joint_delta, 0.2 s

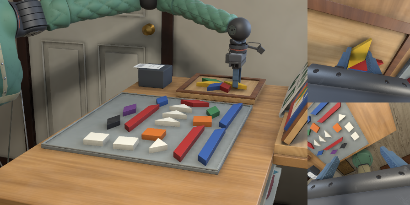R joints 120 30 -91 87 -65 104 -120, 774 -78 448, 0 0 -100, 0 -100 0, 110. L joints 113 69 -124 83 100 -78 30, 785 679 44, 0 0 -100, 32 -95 0, 39. Torso joints 530. Camera 1659 -901 508, -60 74 -29, 77 63 0

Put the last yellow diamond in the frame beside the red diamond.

R500500500501500499500500 L498502499503498504502490
